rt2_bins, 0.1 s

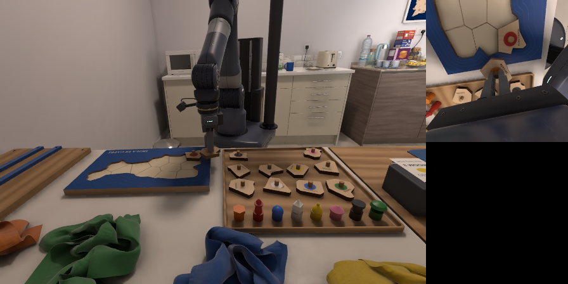R 398 75 876, -1 1 -100, -83 -56 0, 10. Base. Camera 944 394 1170, -80 -45 -40, -47 88 -4

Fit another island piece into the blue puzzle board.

0 136 119 127 126 128 102 254 128 128 128
